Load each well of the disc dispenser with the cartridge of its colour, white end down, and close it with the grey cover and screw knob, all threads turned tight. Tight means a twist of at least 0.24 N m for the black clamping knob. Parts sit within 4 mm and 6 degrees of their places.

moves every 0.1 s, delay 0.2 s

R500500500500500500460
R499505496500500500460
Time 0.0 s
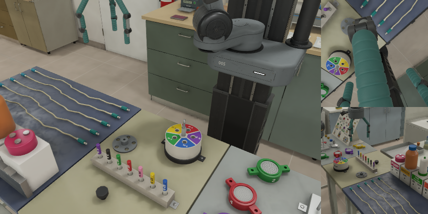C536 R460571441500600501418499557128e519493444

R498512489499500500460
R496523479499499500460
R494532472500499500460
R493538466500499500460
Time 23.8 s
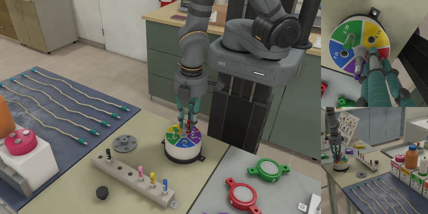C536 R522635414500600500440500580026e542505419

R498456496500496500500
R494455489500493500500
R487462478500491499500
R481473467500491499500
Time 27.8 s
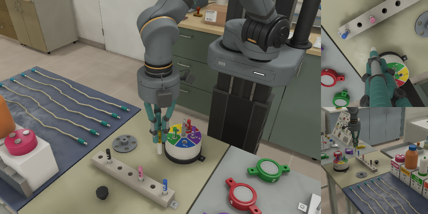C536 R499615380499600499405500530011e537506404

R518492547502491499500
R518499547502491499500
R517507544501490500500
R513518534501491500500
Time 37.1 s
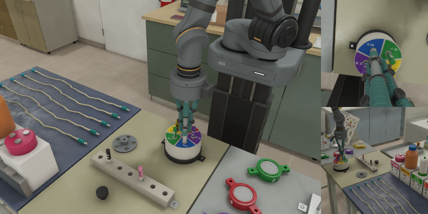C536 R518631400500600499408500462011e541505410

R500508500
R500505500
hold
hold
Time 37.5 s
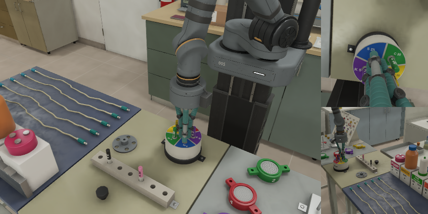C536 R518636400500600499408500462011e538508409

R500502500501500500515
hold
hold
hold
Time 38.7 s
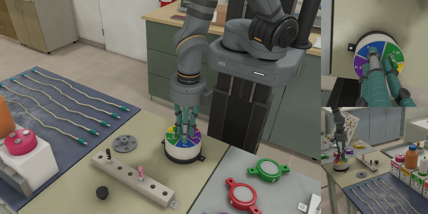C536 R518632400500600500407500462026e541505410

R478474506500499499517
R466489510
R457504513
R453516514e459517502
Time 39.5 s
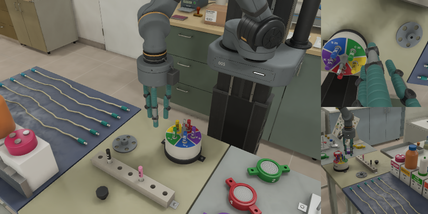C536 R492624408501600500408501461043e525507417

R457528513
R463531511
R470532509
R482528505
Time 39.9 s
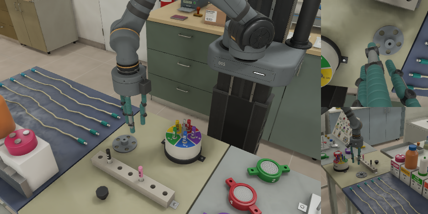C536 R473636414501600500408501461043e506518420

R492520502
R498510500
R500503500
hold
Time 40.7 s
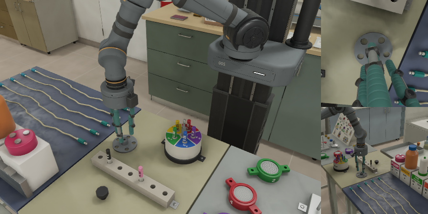C536 R466648416500600500408500461043e499526421

R500512499
R500507500
hold
hold
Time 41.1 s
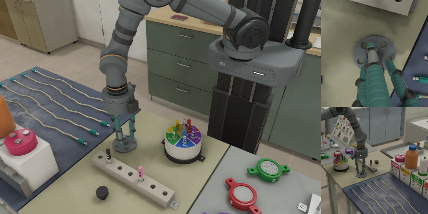C536 R466653416500600500408500461043e498530420

R500500500500500500475
hold
hold
hold
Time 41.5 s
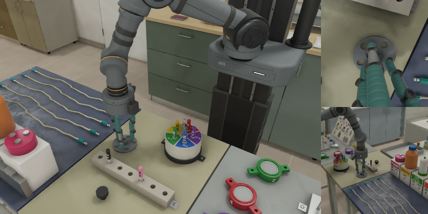C536 R466654416500600500408500461039e497530420

hold
hold
hold
hold
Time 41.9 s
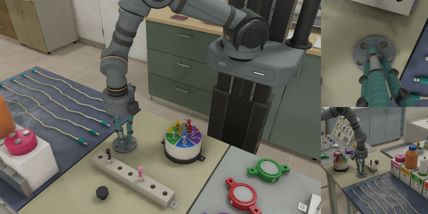C536 R466654416500600500408500461024e497530420

R500499500500500500490
R501491500
R503480500500501500500
R510469499500503500500
R519462497500505500500
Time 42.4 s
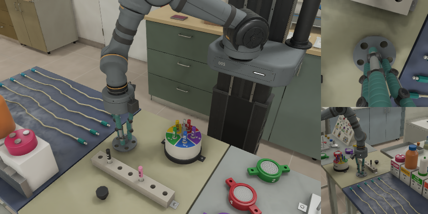C536 R467649416500600500408500462024e499527420

R530461495500506500500e537469498
R537465494500506499500
R542469493500506499500
R544471493501506499500
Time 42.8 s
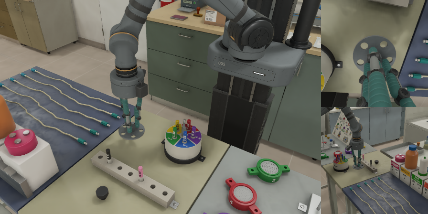C536 R478633414499600499405499470024e515513420

R544473493501507499500
R545474493500507498500
R546475493500506498500
R545477493501506499500
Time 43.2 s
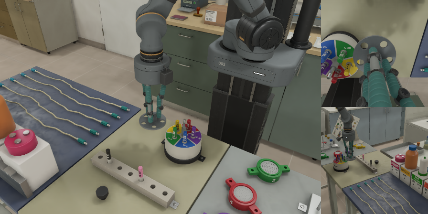C536 R498621411499600499402499479024e535502420

R542485494501506499500
R534495495500505499500
R521505496500504499500
R509511498
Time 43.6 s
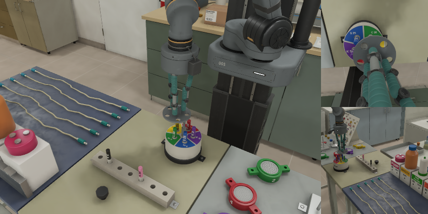C536 R514614408499600500401499487024e549496420

R503509499500501499500
R501503500
hold
hold
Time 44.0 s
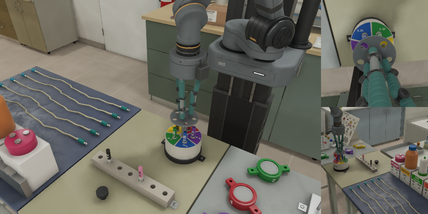C536 R518617407500600500401500490024e551496419

R500502501
R500504501
R501506501
R501509500
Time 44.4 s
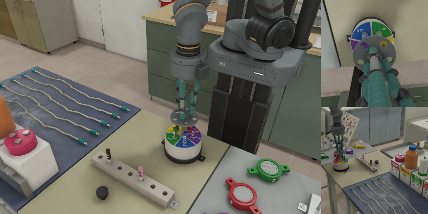C536 R518618408500600500401500490024e551497419

R500512500
R499514500
R499514500
R500513500
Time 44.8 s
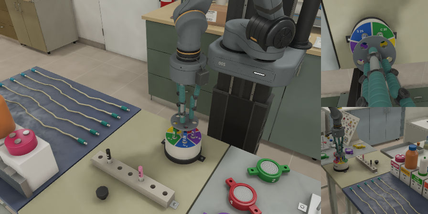C536 R518622408500600500401500490024e548498418

R501509500
R501506500
R500503500
hold
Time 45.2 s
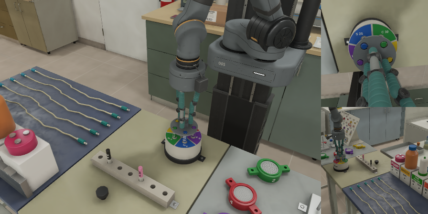C536 R518627408500600500401500490024e544501417

hold
R500501500500500500512
hold
hold
hold
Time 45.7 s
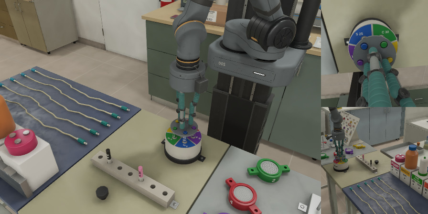C536 R518628408500600500401500490025e543501416

hold
hold
R500495500500499500515
R500486500
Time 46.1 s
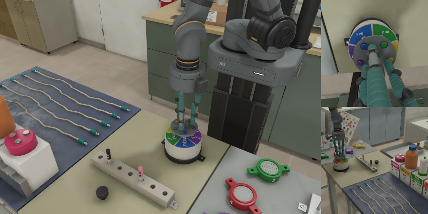C536 R518628408500600500401500490036e543501416

R497478498500498500500
R491475493500495500500
R481481486500491500500
R470493477500488500500
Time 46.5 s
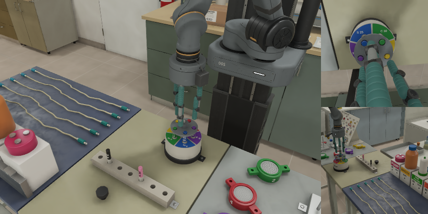C536 R517619407499600500401499486051e548497418

R463504472500486499500
R461512470500485499500
R460516470499485500500e465524480
R460517470499485501500
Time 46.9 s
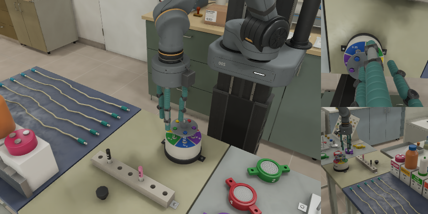C536 R504619397501600500405501469051e542500414

R462518470499485501500
R461518469499485501500
R460518469499485501500
R460518470498485501500
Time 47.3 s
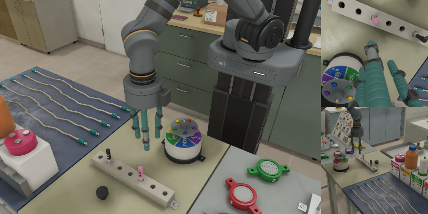C536 R485627383501600501416501446051e522514403

R461519470498485501500
R461520470498485501500
R462521471499486501500
R465523474499488501500
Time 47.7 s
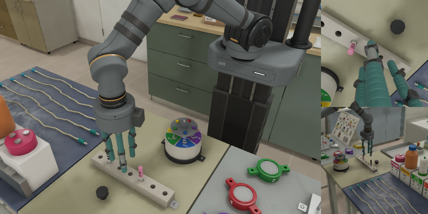C536 R468635370501600501431501428051e508528395

R474523481498491501500
R486520490498495501500
R494513495
R498506498
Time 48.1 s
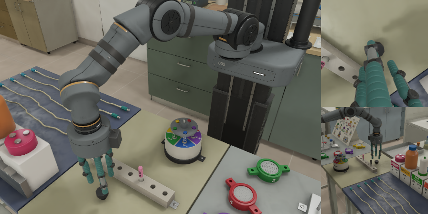C536 R456644362501600501441501419051e498543392

hold
hold
hold
R500510499
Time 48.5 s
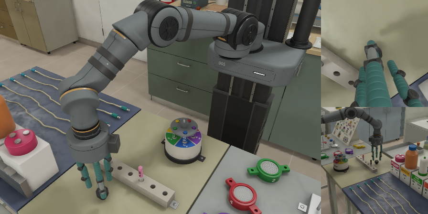C536 R456646361500600500441500419051e498544391

R500519499
R500522500
R499518500
R500510500
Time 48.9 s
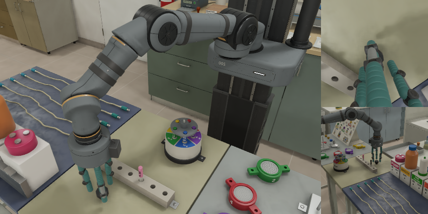C536 R456652361500600500441500419051e497548391

R500503500
hold
hold
R500500500500500500472
hold
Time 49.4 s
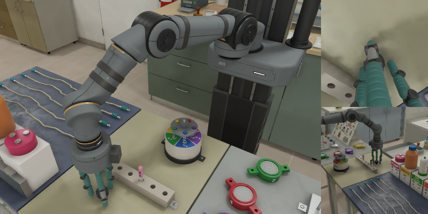C536 R456655361500600500441500419051e497550391

hold
hold
hold
hold
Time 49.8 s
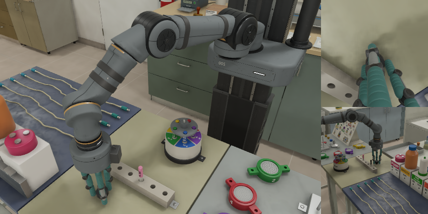C536 R456655361500600500441500419035e497550391

hold
hold
R501495500
R501486500500499500500
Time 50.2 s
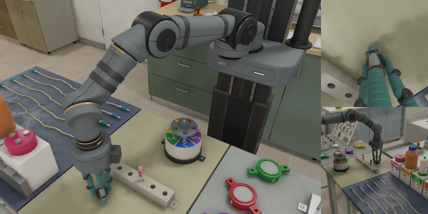C536 R456655361500600500441500419034e497550391

R506476504500497500500
R513468510500495500500e514467505
R522466517500494500500e521461508
R530469523501492499500
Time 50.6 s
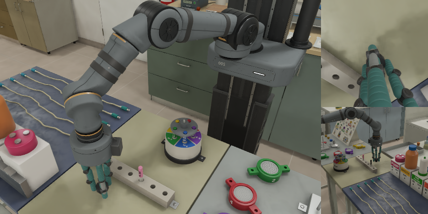C536 R458647362499600499444499417034e498545391

R535474527502490499500
R536479529501490499500
R537481529501490499500
R539482529501490499500
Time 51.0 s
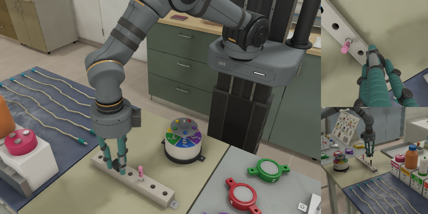C536 R471635372499600499455499411034e509526396

R539483529502491499500
R538483530501490499500
R538482530501490499500
R538482529501490499500
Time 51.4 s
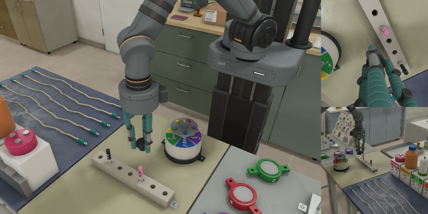C536 R488627385499600499468499405034e521512404

R538483529501490499500
R539484529501490499500
R536487528501491499500
R533492526502492499500
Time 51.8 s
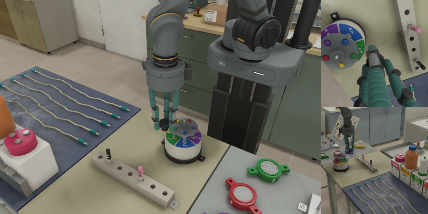C536 R504619397499600498483498401034e536500413

R525499520502494499500
R514506511501496499500e508501502
R506507505
hold
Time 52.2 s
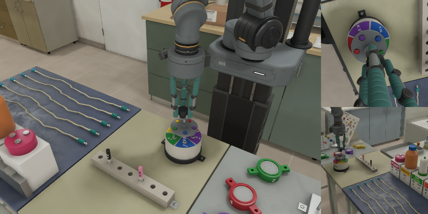C536 R517617407499600499493499400034e548494419

hold
R500500500
hold
R500502500
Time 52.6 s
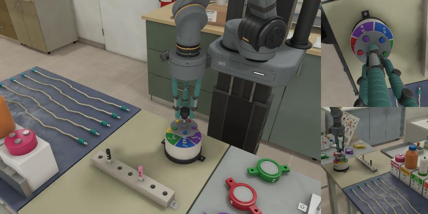C536 R518618408500600500494500400034e548495419

R500504500
R500506500
R500508500
R500508500e499505498
R500507500e501506498
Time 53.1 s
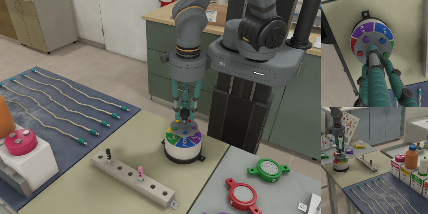C536 R518620408500600500494500400034e546496418

R501504500500512500500e502505499
R500502500500534500500
R500502500501550500500
R500502500501555500500
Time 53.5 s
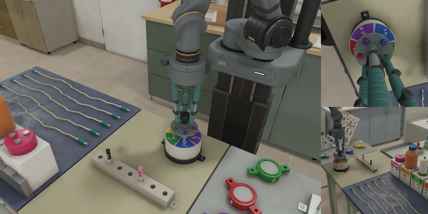C536 R518622408500600499480499402034e547498418

R500502500501556500500
R500502500501556499500
R500502500500555499500
R500502500500556499500
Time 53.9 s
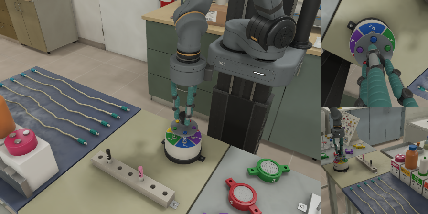C536 R518622408500600500415499448034e548499418

R500502500500556499500
R500502500500556499500
R500502500500555499500e501505500
R500502500500556499500
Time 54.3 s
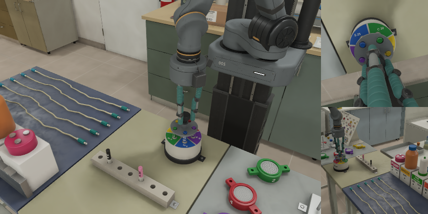C536 R518622408499600500404499528034e548499418

R500502500500556499500
R500502500500556499500
R500502500500556499500
R500502500500556500500
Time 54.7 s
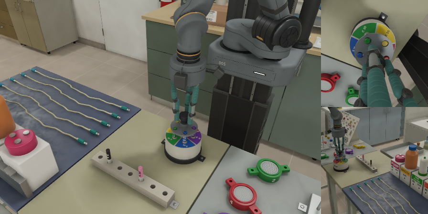C536 R518623408500600500456500590034e549500418

R500502500500555500500
R500502500500555499500
R500502500500556499500
R500502500500556500500
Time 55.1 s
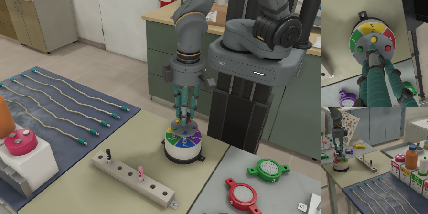C536 R518623408500600500537500593034e549500418

R500502500500556500500e502503500
R500502500500556499500
R500502500500556499500
R500502499500556499500
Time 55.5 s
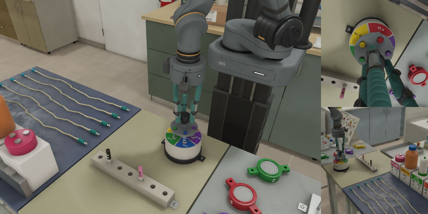C536 R518623408500600500590500544034e550501418

R500502499500556499500
R500502499500556499500
R500502499500556499500
R500502499500556499500
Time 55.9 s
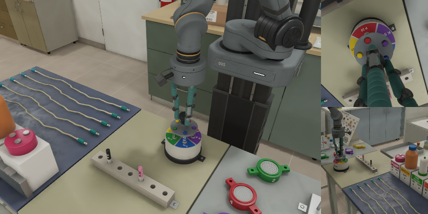C536 R518623408500600500589500454034e551501418

R500502499500543499500
R500502500500521499500
hold
hold
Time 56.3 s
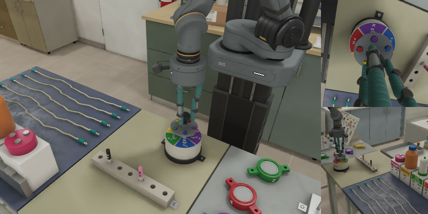C536 R518623408500600500539500408034e551501419

R500502499500500499510
hold
hold
hold
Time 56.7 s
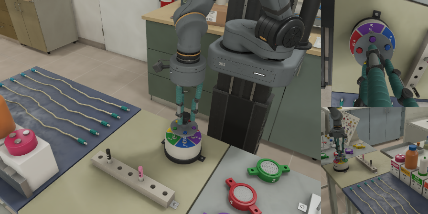C536 R518623408500600500537500407035e551501418

R500500501499496500500
R500500501499477500500
R500500500500456500500e502501501
R500500499500447500500
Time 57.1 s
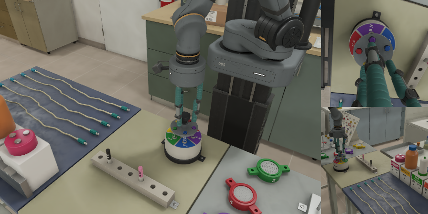C536 R518623408500600500543500410044e550501419

R500500500500445500500
R500500500500444500500
R500500500499445500500
R500500500499445500500
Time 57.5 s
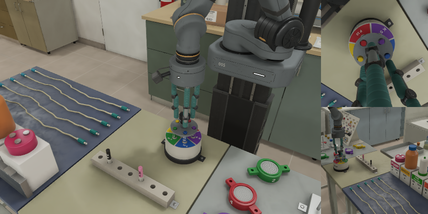C536 R518623408500600500591500458044e550502418

R500500501499445500500
R500500500500445500500
R500500500500445501500
R500500500499445500500e501500500
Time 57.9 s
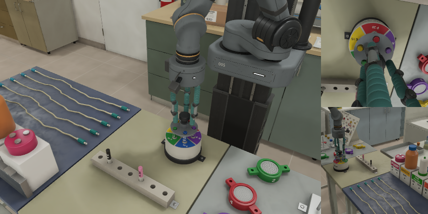C536 R518623408500600500592500539044e549501418

R500500500499445500500
R501500500500445500500
R500501500500445500500
R499500500500445500500
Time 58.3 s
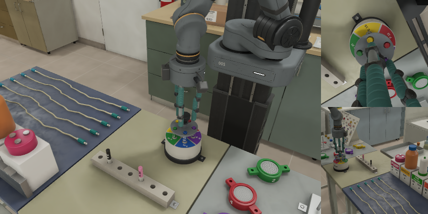C536 R518623408500600500523500597044e549500418

R500500500500445500500
R500500500500445500500
R500500500499445500500
R500500500499445500500e500501501
